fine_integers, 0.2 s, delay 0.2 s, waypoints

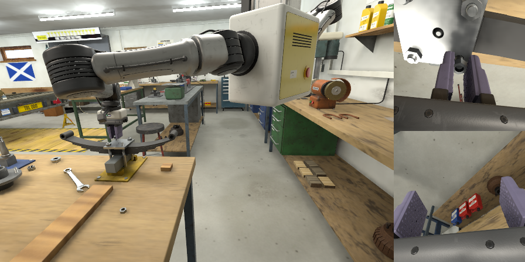R 275 -415 336, 0 0 -100, 0 -100 0, 94. L 437 426 137, 0 1 -100, 78 62 1, 16. Base. Camera -347 710 383, 70 -65 -30, -69 -72 -4
27466,-41540,33624,31412,-5,1,9400,43670,42594,13734,13684,28274,108,1609,0,0,0

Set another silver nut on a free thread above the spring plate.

27472,-41530,33625,31416,-12,3,9400,43687,42608,13402,13868,28224,-10,17,28,-30,-3
